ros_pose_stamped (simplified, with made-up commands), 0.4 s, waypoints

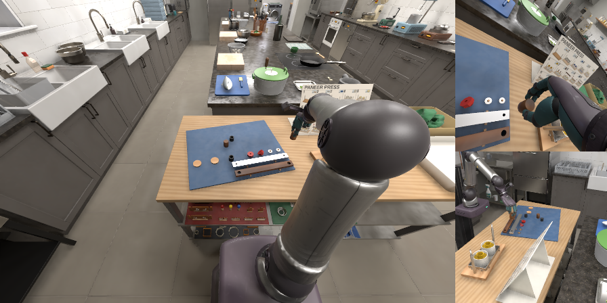R 570 -168 1039, -1 0 -100, 95 -32 -1, 22, tips 16 27 124, 25 63 126, 7 65 125, -10 43 56, -22 42 51. Base. Head 0 48. Camera 21 153 1511, 67 0 -74, 0 -100 0
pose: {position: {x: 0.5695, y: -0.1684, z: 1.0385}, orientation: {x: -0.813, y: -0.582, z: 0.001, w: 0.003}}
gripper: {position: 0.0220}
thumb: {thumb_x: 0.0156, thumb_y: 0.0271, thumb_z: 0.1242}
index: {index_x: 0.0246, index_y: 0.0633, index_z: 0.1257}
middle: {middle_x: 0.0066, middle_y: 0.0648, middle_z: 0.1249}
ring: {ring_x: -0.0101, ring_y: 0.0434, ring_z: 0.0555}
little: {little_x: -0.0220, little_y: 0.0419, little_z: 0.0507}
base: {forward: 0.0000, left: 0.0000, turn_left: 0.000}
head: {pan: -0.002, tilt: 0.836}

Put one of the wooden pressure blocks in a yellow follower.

pose: {position: {x: 0.5577, y: -0.2859, z: 1.0783}, orientation: {x: -0.790, y: -0.613, z: -0.001, w: -0.001}}
gripper: {position: 0.0070}
thumb: {thumb_x: 0.0176, thumb_y: 0.0480, thumb_z: 0.1182}
index: {index_x: 0.0225, index_y: 0.0525, index_z: 0.1224}
middle: {middle_x: 0.0062, middle_y: 0.0561, middle_z: 0.1213}
ring: {ring_x: -0.0102, ring_y: 0.0437, ring_z: 0.0553}
little: {little_x: -0.0216, little_y: 0.0419, little_z: 0.0507}
base: {forward: 0.0000, left: 0.0002, turn_left: 0.000}
